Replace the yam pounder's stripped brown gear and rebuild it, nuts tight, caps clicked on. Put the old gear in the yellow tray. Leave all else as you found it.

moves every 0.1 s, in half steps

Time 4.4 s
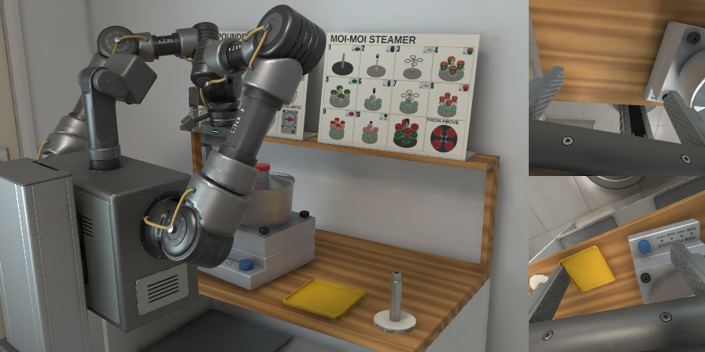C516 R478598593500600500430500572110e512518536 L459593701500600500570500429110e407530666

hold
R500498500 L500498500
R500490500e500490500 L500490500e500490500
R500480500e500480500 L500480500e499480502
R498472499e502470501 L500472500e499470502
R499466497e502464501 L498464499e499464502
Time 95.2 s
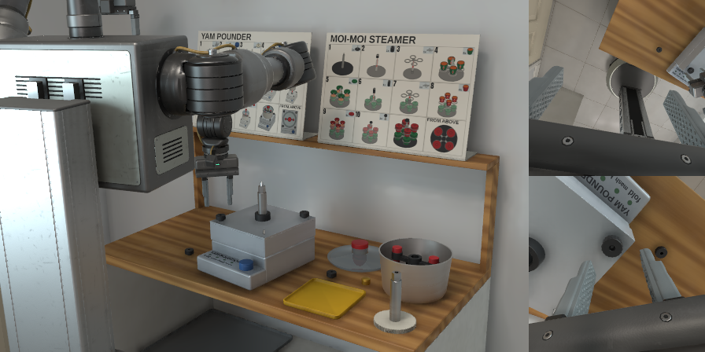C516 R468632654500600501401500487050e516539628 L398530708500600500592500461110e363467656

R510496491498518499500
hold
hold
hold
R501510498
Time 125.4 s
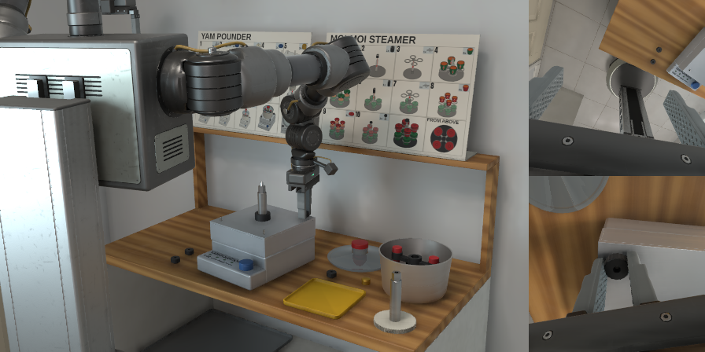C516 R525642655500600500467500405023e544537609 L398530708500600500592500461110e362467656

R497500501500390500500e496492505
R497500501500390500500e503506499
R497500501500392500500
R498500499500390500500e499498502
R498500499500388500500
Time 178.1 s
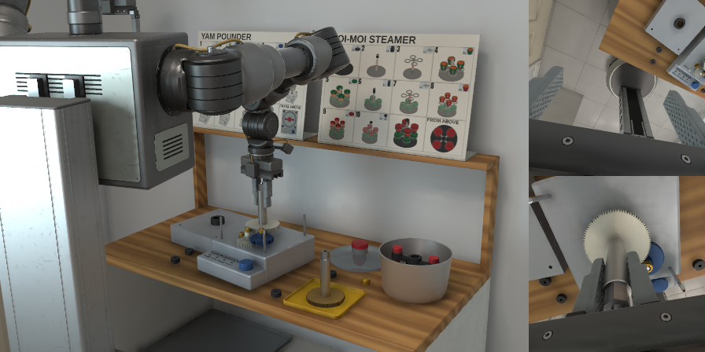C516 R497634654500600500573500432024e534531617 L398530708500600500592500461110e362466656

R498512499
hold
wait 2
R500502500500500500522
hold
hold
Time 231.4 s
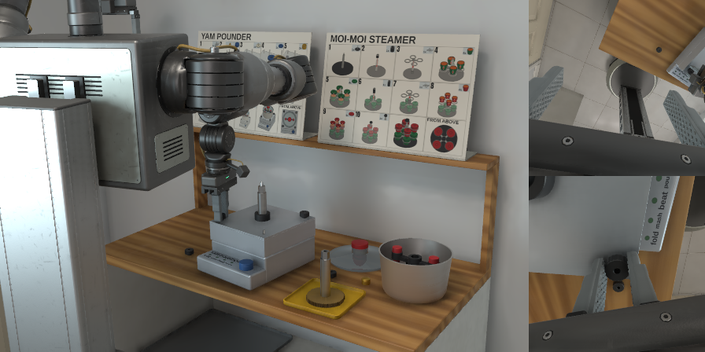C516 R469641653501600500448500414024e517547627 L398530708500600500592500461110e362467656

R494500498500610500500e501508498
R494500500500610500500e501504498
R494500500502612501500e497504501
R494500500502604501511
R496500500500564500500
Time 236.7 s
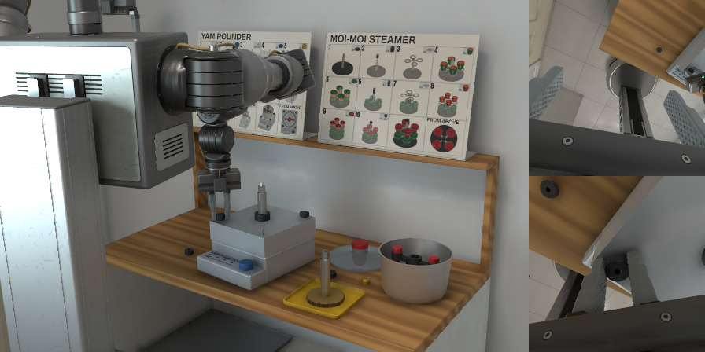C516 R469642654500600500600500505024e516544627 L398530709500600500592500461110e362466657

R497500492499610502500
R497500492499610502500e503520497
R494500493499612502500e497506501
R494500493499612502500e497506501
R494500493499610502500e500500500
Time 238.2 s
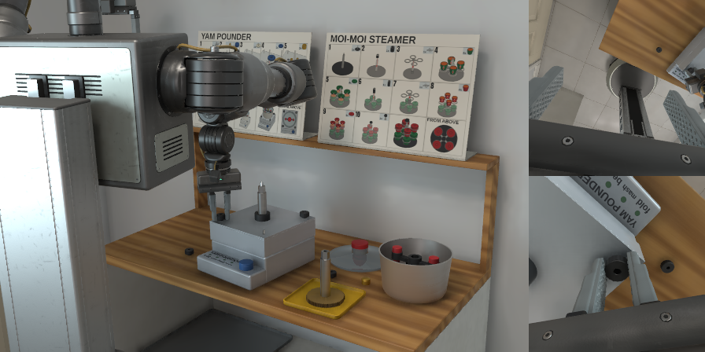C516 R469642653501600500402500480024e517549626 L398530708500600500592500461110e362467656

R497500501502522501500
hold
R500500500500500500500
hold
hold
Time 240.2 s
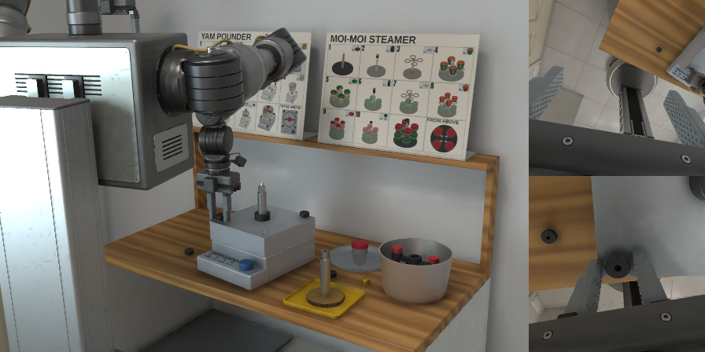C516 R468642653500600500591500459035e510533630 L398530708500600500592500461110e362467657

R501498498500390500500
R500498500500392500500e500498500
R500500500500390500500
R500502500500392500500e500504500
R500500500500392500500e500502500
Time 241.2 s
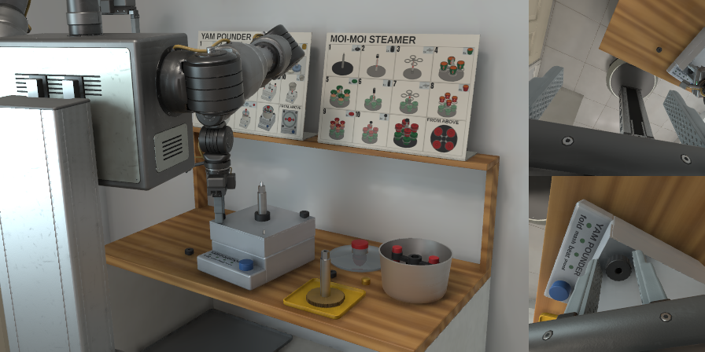C516 R468642653500600500494500600035e509531630 L398530708500600500592500461110e362467657

R500500500500436500500
hold
R500498500500496500500
hold
hold
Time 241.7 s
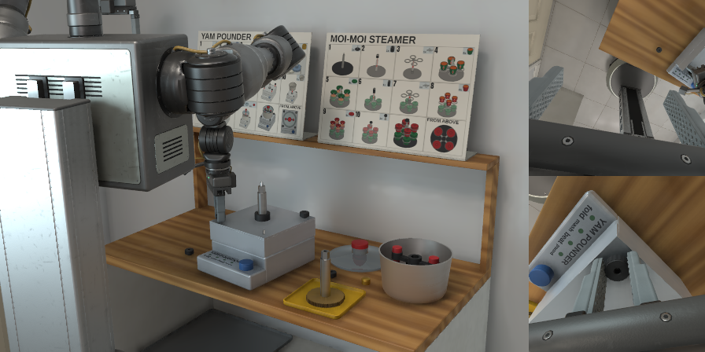C516 R468642653500600500475500597024e509531630 L398530708500600500592500461110e362467656

R501500498
hold
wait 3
R501500498498546499500
R501500498500592500500
R499500497500608500500
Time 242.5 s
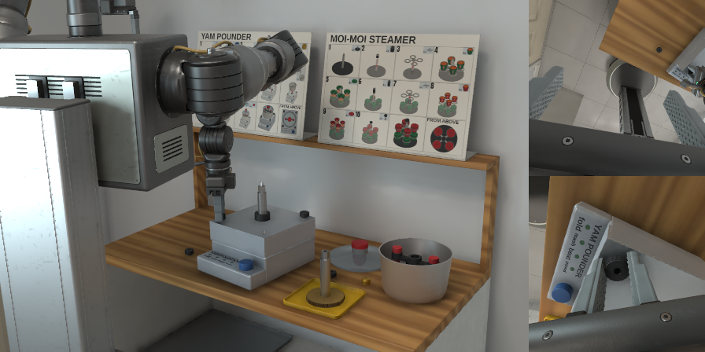C516 R468642653500600500509500600024e511534630 L398530708500600500592500461110e362467656

R499500497500610500500
R500500496500610500500
R500500496500610500500
R500500496500610500500
R498500495500610500500e509524495
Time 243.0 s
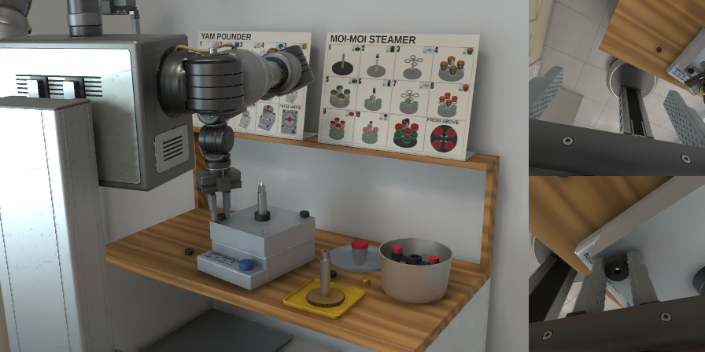C516 R469642654500600500594500534024e515542628 L398530708500600500592500461110e362467656

R498500495500608500500
R496500494500608500500
R496500494500610500500
R496500494500610500500e507520494
R494500493500608500500e497502501
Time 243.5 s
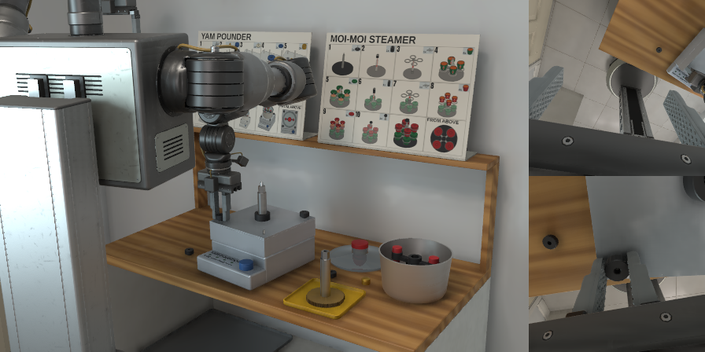C516 R469642654500600500584500445024e517548627 L398530708500600500592500461110e362467656

R494500493500608500500e497502501
R493500495500608500500e497498501
R493500495499612502500e500502500
R493500495501610503500e503502499
R493500497502608501500e497502501
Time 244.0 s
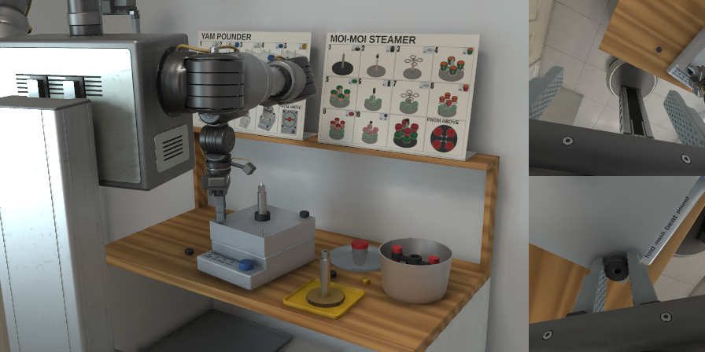C516 R469642653501600500486500401024e517547627 L398530708500600500592500461110e362467656

R493500497499610502500e497506501
R493500497501608503500e500502500
R492500499502608501500e501508498
R494500500502610501500e500498500
R494500500502608501500
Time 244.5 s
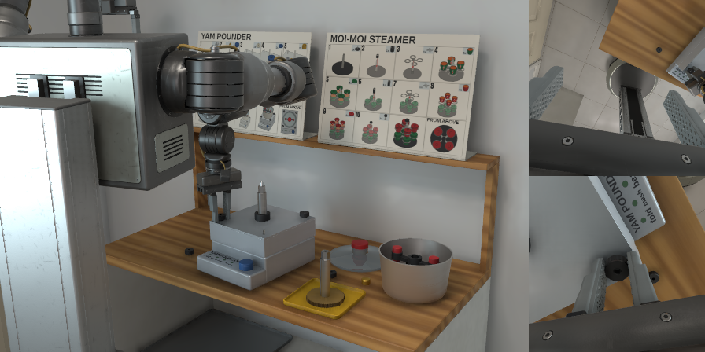C516 R469642653500600500412500452024e517548627 L398530708500600500592500461110e362467657

R494500500502602501510e501512498
R496500500502562501500
R496500500502522501500
hold
hold
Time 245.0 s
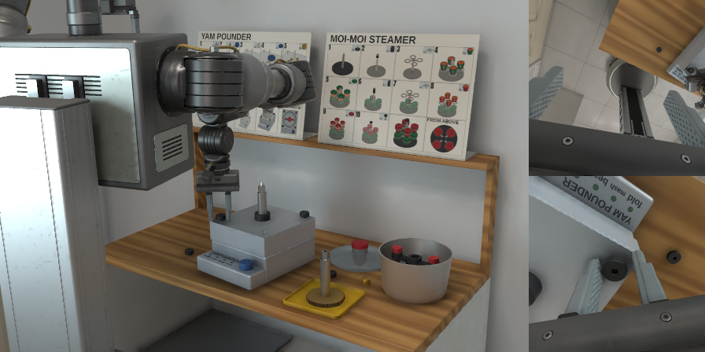C516 R468642653500600500400500499034e517549626 L398530708500600500592500461110e362467656

hold
hold
hold
R500500500500454500500
R500500500500408500500
R500498500500392500500e490472509
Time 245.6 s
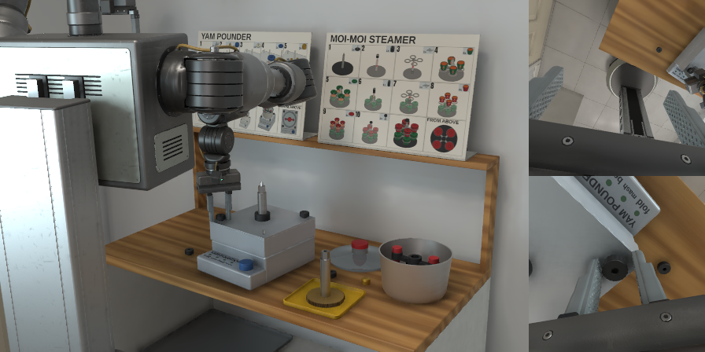C516 R468642653500600500403500475034e517548626 L398530708500600500592500461110e362467656

R500498500498392499500
R500500500500390500500
R500500500500392500500
R501500498500392500500e489472506
R500500500500392500500
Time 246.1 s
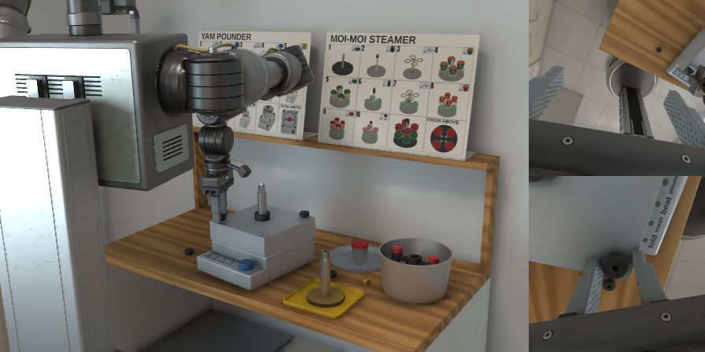C516 R468642653500600500481500402034e514541628 L398530708500600500592500461110e362467656

R500498500500390500500
R498498499500392500500e484472507
R500500500500392500500
R500500500500390500500
R500500500500392500500e485474505
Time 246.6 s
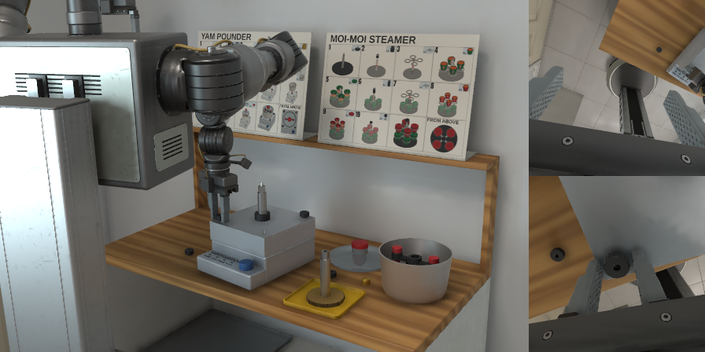C516 R468642653500600500575500434034e510534630 L398530708500600500592500461110e362467657

R501500498500392500500e490488503
R501498498500392500500
R500498500500390500500e500500500
R500500500500390500500
R502500501500392500500e503506499
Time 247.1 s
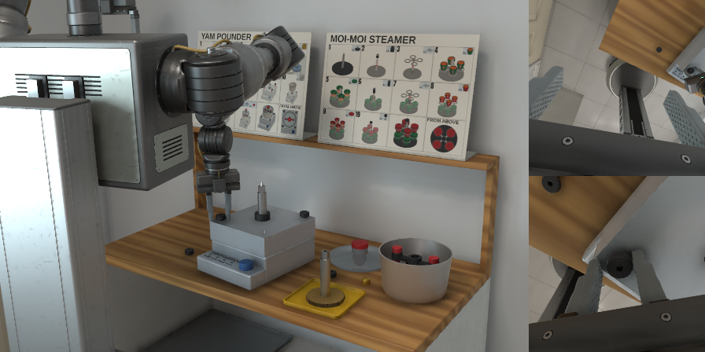C516 R468642653500600500596500529034e508531630 L398530708500600500592500461110e362467656

R500500500500390500500
R500500500499390502500e503504499
R501500498500392500500
R501500498500392500500e500502500
R500498500500390500500e503508499
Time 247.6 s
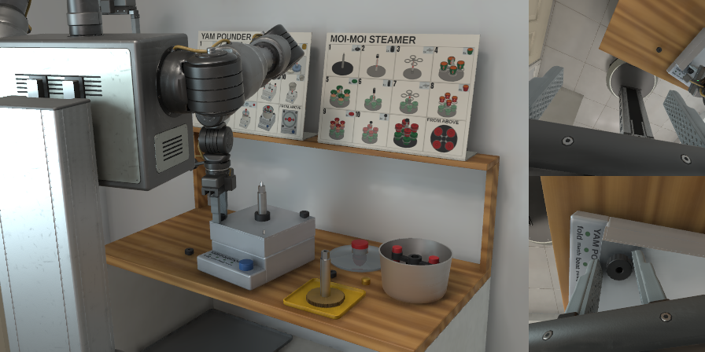C516 R468642653500600500524500597034e508531630 L398530708500600500592500461110e362467656

R500500500500400500466e507504499
R500500500500438500500
R500500500500476500500
hold
hold
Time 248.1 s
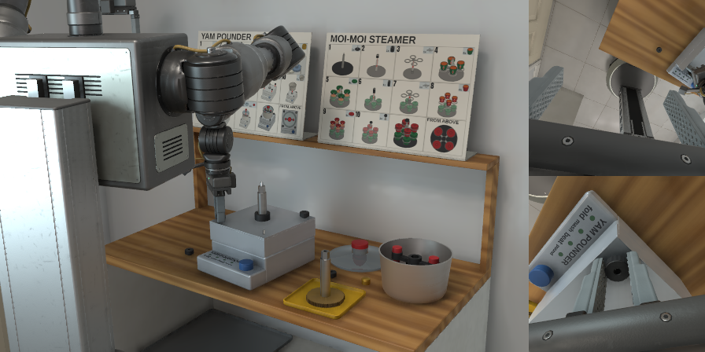C516 R468642653500600500475500597024e509531630 L398530708500600500592500461110e362467656

hold
R501500498500546500500
R501500498500590500500
R501500498500608500500
R501500496500608500500
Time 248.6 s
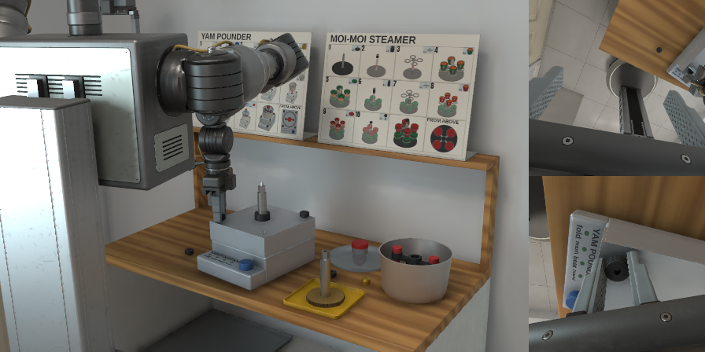C516 R468642653500600500538500593024e511535629 L398530708500600500592500461110e362467656

R500500496500606500500
R500500496500606500500
R500500494500608500500e514522493
R499500493500610500500
R499500493500608500500
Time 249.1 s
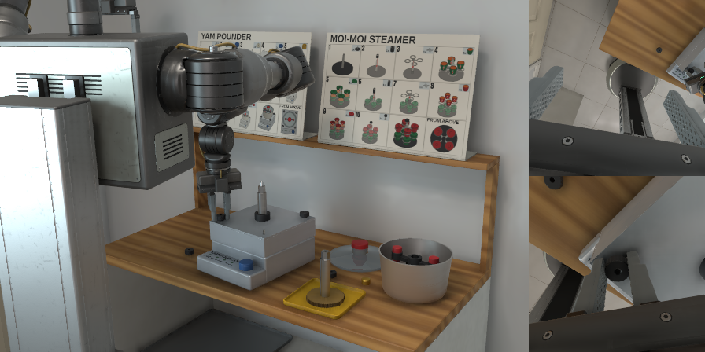C516 R469642654500600500596500528024e515542628 L398530709500600500592500461110e362467657

R497500492500608500500
R497500492499608502500
R497500492499606502500e503522497
R494500493499606502500e500502500
R494500493499608502500e500502500
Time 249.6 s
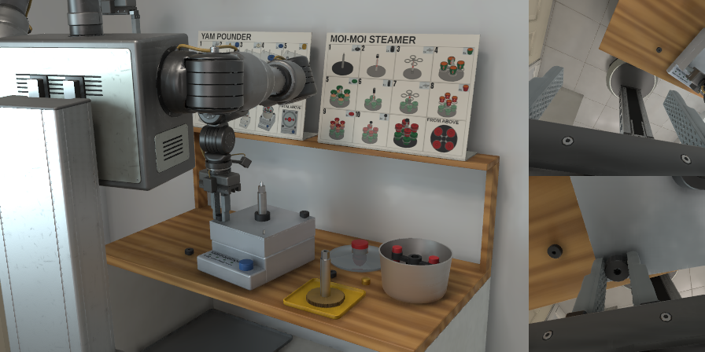C516 R469642654500600500568500426024e517547627 L398530708500600500592500461110e362467656

R494500493499608502500e500502500
R493500495499608502500e500502500
R493500495499608502500e497506501
R493500497502608501500e497500501
R493500497502608501500e497504501
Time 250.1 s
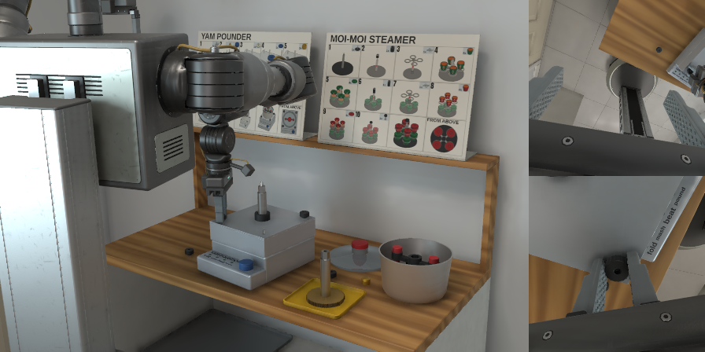C516 R469642653501600500474500403024e517547627 L398530708500600500592500461110e362467656

R493500497502606501500e500498500
R492500499502598501500
R492500499502586501500e501510498
R494500500501574503500e500504500
R494500500499562502500e497490503
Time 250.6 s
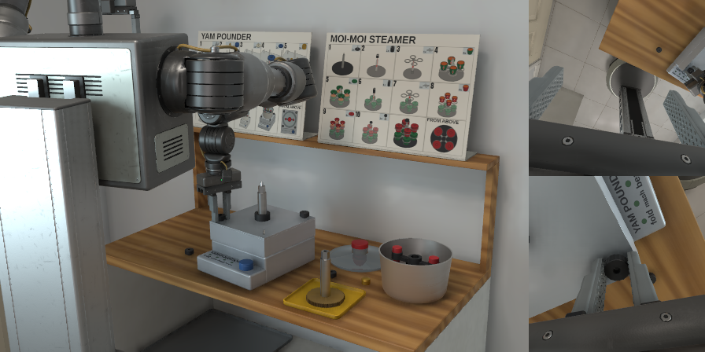C516 R469642653500600500413500451024e517548626 L398530708500600500592500461110e362467656

R496500499500540500500
R496500499500520500500
R496500499499512502500
R496500499500512500500
R496500499500510500500
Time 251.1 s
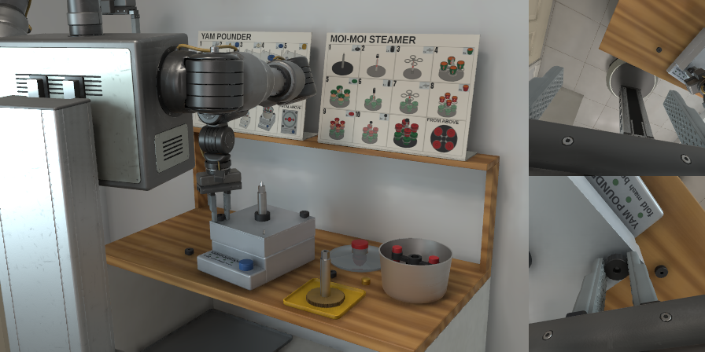C516 R469642653501600500405500467024e516547627 L398530708500600500592500461110e362467656

R496500499500510500500
hold
hold
hold
R496500499501502503523
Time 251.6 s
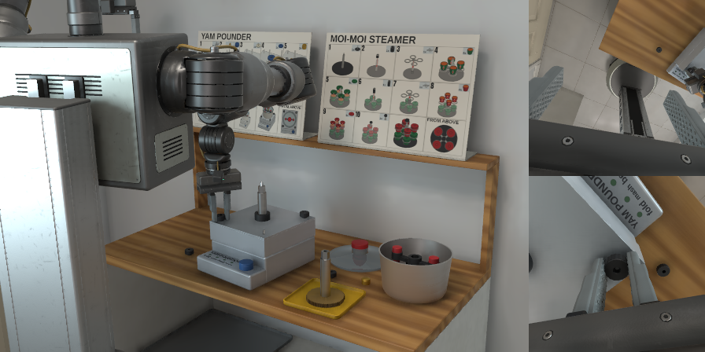C516 R469642653500600500404500471023e516548627 L398530708500600500592500461110e362467656

hold
R496500499500500500500
hold
hold
hold
hold
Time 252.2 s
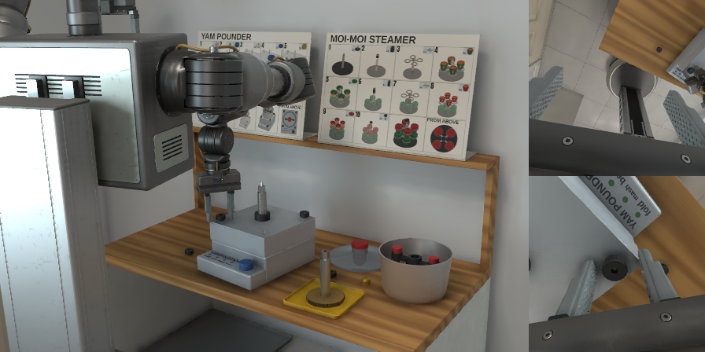C516 R468642653500600500404500471046e516548627 L398530708500600500592500461110e362467656

hold
R500488500
R500474500500500500504
R498464499500496500500
R498458499500488500500e501450503
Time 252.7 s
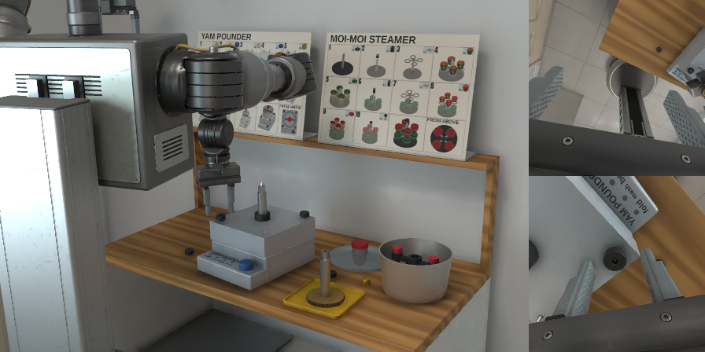C516 R468636653500600500405500469050e517545627 L398530708500600500592500461110e362467656

R497456501500466500500e493434508
R493462506500444500500e484442507
R478488517500426500500
R463518528500416500500
R454544535498408499500
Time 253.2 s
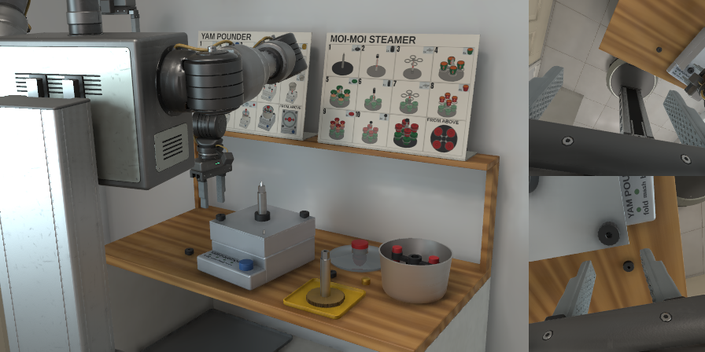C516 R464632656500600500435500424050e511535630 L398530708500600500592500461110e362467657

R450558538500404500500
R451566536500402500500
R454570533502400501500
R457572532502400501500e430558509
R460572531502402501500e437578501
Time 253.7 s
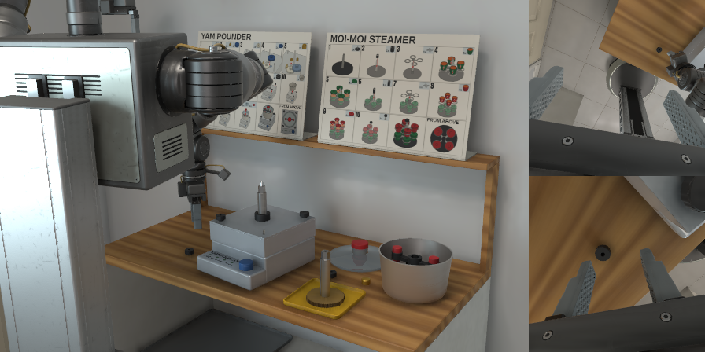C516 R450652667500600499530499405050e490546634 L398530708500600500592500461110e362467657

R463566528502414501500e445578493
R469556524502428501500e448566490
R479540515503448499500e461548491
R488524508503470499500e477530493
R495512502500486500500e489516496
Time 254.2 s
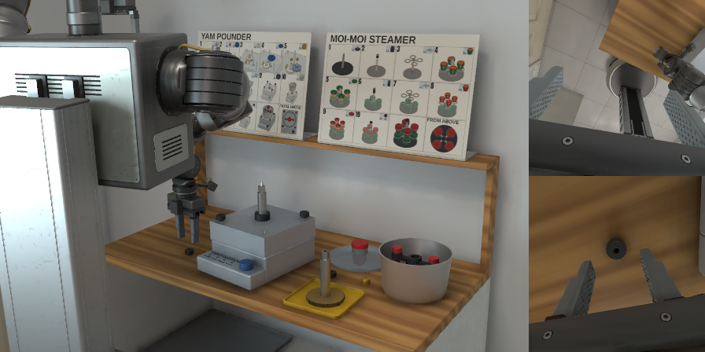C516 R444663672500600500573500432050e478561632 L398530708500600500592500461110e362467656

hold
hold
hold
R502510501
R502520501
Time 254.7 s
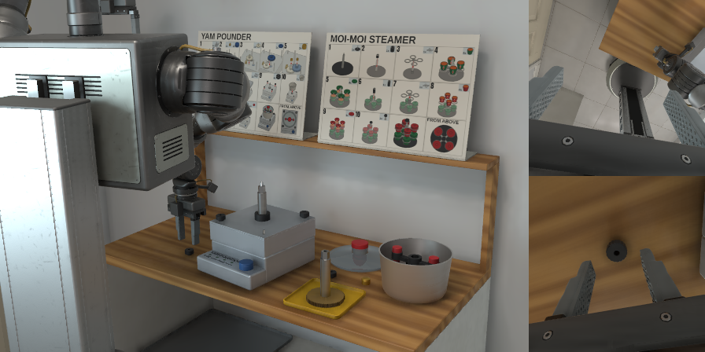C516 R444665672500600500573500432050e477562632 L398530708500600500592500461110e362467656

R502534501
R503542503
R501536503
R502522501502500501460e490526492
R500510500502500501460e500516494
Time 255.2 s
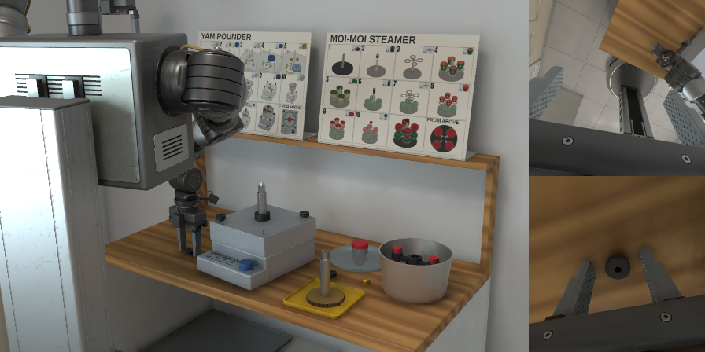C516 R444673672500600500573500432043e472569629 L398530708500600500592500461110e362467656

R501504498501500498460
R500500500501500498464
R500500500500500500500
hold
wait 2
R504488500500488500500
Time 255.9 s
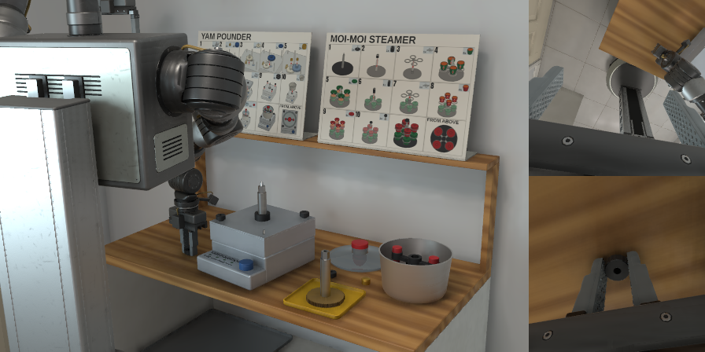C516 R444674672500600500573500432024e472570629 L398530708500600500592500461110e362467656

R508472501500472500500
R514446503500448500500
R523426503500424500500e549434522
R535412505500404500500e556418520
R546412508497396501500e555414513
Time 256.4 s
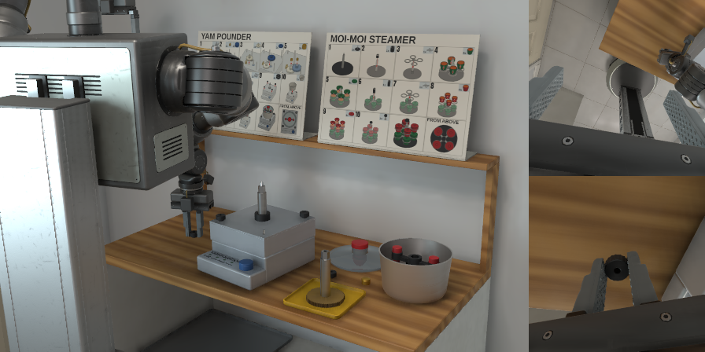C516 R449658673500600501598500482024e483556633 L398530708500600500592500461110e362467656

R565420511497390501500e557418508
R577434513498392499500e559434498
R588444516500392500500e563444493
R597452517500390500500e561448492
R602456519500390500500e557456486
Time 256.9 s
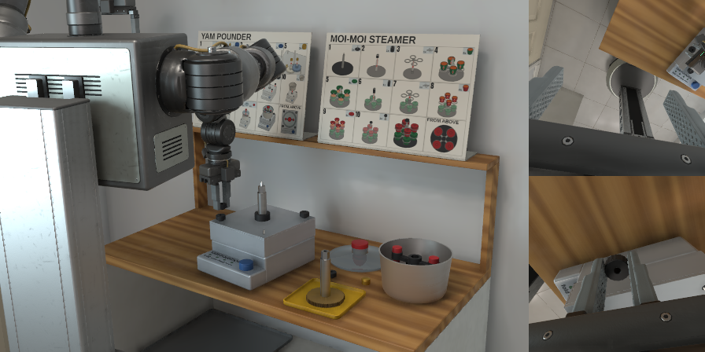C516 R471641677500600500566500575024e499537633 L398530708500600500592500461110e362467656

R600458518498392499500e552462488
R594462518498400499500e544474487
R580470515500412500500e537482487
R560480511500436500500
R536488508500462500500
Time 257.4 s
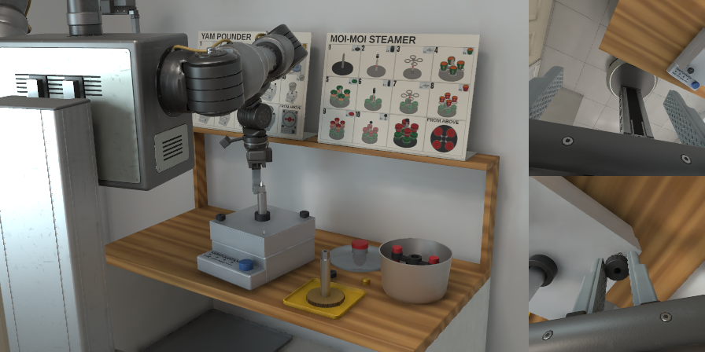C516 R494632682500600500487500599024e510530630 L398530708500600500592500461110e362467656

R516494504500480500500
hold
R501500498
hold
hold
hold
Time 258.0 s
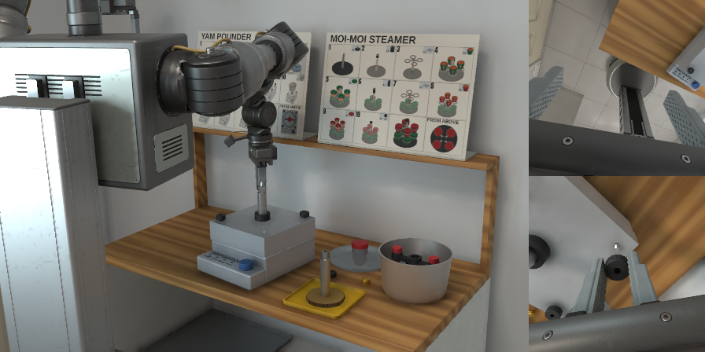C516 R496631682500600500479500598024e511529629 L398530708500600500592500461110e362467656

R498508499
R498518499
R497530501
R497536501
R498532499
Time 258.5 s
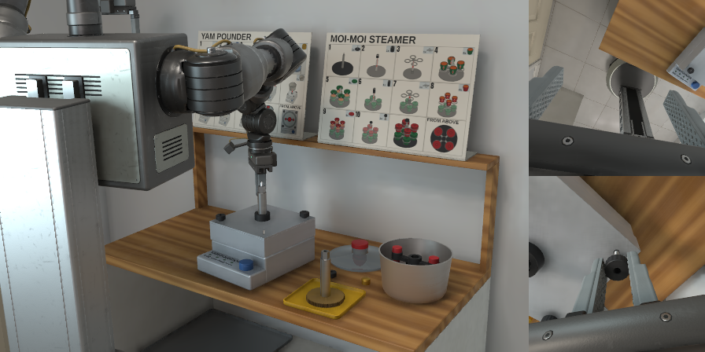C516 R496636682500600500479500598024e509534630 L398530708500600500592500461110e362467656

R500522500
R500516500
R500514500
hold
hold
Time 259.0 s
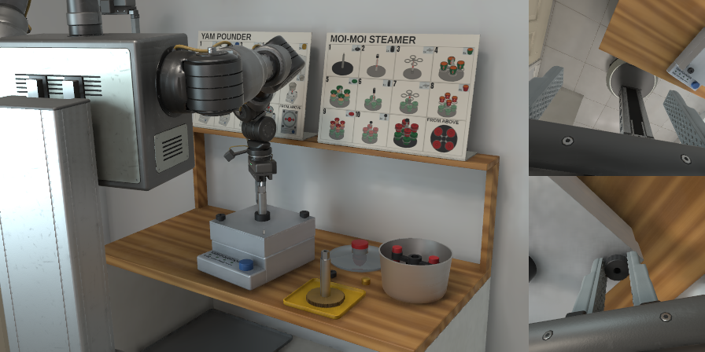C516 R495641682500600500479500598024e508537630 L398530708500600500592500461110e362467656

hold
R500502500501546498500
R500502500501592498500e513534494
R500502500500610500500
R500502500500610500500
